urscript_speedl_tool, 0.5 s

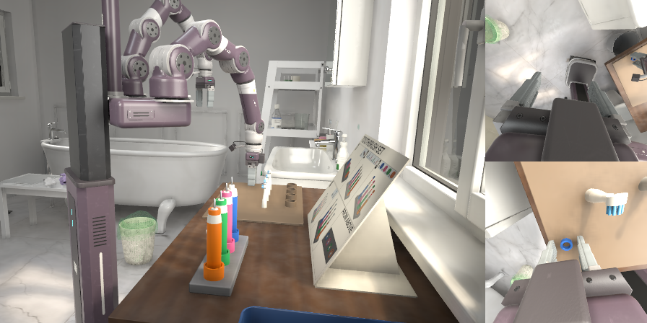R 47 346 1399, -1 100 -1, -15 -1 -99, 43. L -175 52 1677, 0 100 0, 56 0 -83, 94. Base. Camera 370, 0 19 98, 100 -3 0

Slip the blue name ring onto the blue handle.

speedl(in_tool([0.000, 0.001, 0.004, 0.00, 0.00, 0.00]), a=5) # right
rq_move(202) # right
speedl(in_tool([0.000, 0.000, 0.000, 0.00, 0.00, 0.00]), a=5) # left
rq_move(0) # left
set_base([0.000, 0.000, 0.000])
